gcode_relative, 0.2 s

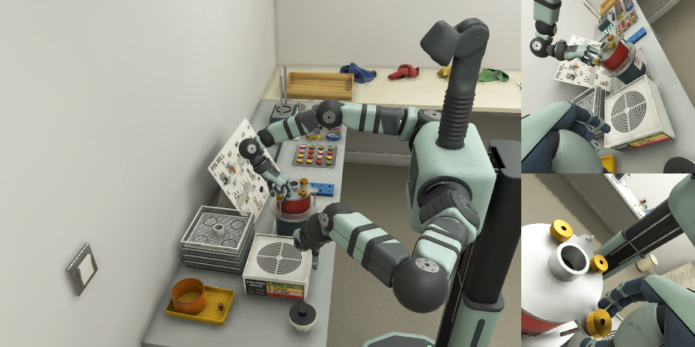R 529 -164 213, 0 0 -100, -98 19 0, 35, tips 13 16 104, 20 63 106, 5 63 105, -8 34 55. L 389 198 293, 0 0 -100, -49 87 0, 41, tips 13 -2 104, 12 -76 106, 5 -37 63, -8 -34 56. Base. Camera 303 1048 1118, 19 -81 -55, -98 -20 -5

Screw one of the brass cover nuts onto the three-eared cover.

T1 G91 G1 X0.5 Y-0.8 Z0.1 A-0.5 B0.1 C24.2 S35.3
T2 G91 G1 X-0.1 Y0.3 Z0.0 A0.0 B0.0 C0.0 S41.1
